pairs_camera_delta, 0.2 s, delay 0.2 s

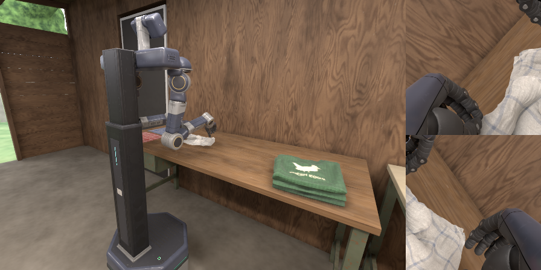R 52 -6 1427, 15 79 60, 6 -61 79, 27, tips 13 25 124, 22 67 126, 3 67 126, -13 68 121, -28 70 109. L -108 -20 1526, 19 77 61, -68 55 -48, 0, tips 16 -48 121, 21 -57 124, 4 -56 125, -13 -53 122, -27 -55 109. Base. Camera 1243, 2 -96 -26

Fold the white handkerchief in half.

R: position x=+13 y=-7 z=+25 rotation rx=-6.5 ry=-1.1 rz=+3.2 grip=+9 thumb thumb_x=+1 thumb_y=-4 thumb_z=+0 index index_x=-1 index_y=+5 index_z=+0 middle middle_x=+0 middle_y=+5 middle_z=+0 ring ring_x=+0 ring_y=+4 ring_z=+0 little little_x=+0 little_y=+5 little_z=+0 | L: position x=+15 y=-5 z=+28 rotation rx=-6.8 ry=-0.9 rz=+3.0 thumb thumb_x=+1 thumb_y=-5 thumb_z=-2 index index_x=+0 index_y=+4 index_z=-1 middle middle_x=+0 middle_y=+1 middle_z=+0 ring ring_x=+0 ring_y=-1 ring_z=+0 little little_x=+0 little_y=-1 little_z=+0 | base forward=+0 left=+0 turn_left=+0.0
